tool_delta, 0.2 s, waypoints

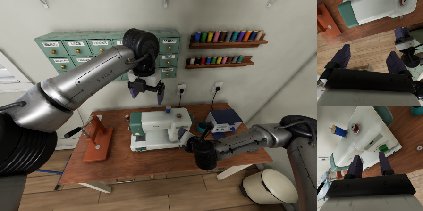R 133 478 276, -14 59 80, 83 50 -23, 44. L -42 260 309, 2 100 3, 94 -1 -34, 94. Base. Camera 770, 0 71 71, 100 0 0

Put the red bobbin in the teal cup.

R526481501498493477500 L500500500 B500500500
